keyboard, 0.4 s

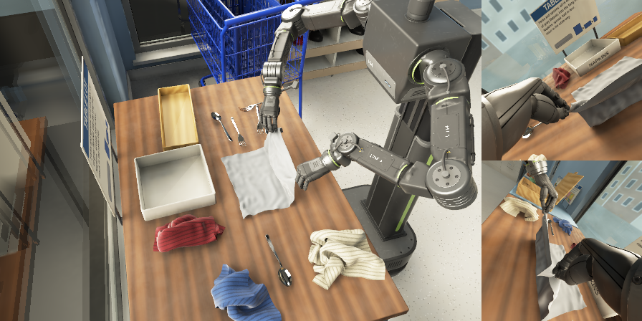R 89 965 1032, 8 97 -23, -28 -20 -94, 0, tips 9 36 104, 18 38 104, 4 43 108, -11 38 102, -24 40 92. L 157 964 791, -23 97 10, 94 19 28, 0, tips 12 -38 104, 18 -42 106, 4 -36 105, -10 -38 103, -23 -39 92. Base. Camera 1906, -2 74 68, 100 3 0

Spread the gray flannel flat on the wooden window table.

R> d45 f46 w12 i3 q3 L> d47 f47 w12 k1 q2 l4
